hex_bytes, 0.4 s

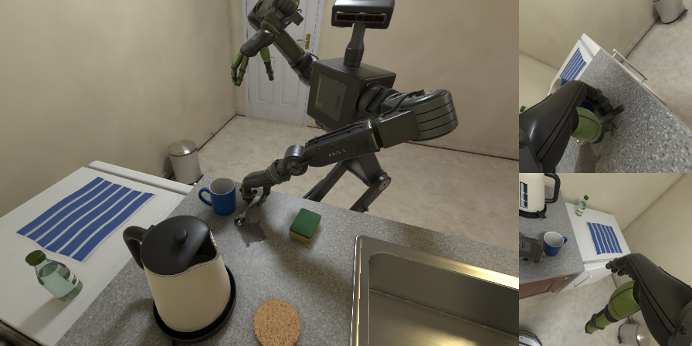R -15 230 774, 0 100 0, -91 0 -42, 96, tips 15 -12 123, 21 106 124, 4 106 125, -13 107 122, -28 104 102. L -15 543 541, -14 98 -13, 88 6 -48, 19, tips 14 -30 125, 23 -65 125, 6 -63 125, -10 -40 66, -22 -39 60. Camera 559, 0 62 78, 100 0 0

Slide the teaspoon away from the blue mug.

8008008008008008000008008008008008008008008008008008008008008008008057FF7F3800800800F138097B27FE8008478088008597FC800800800800800800
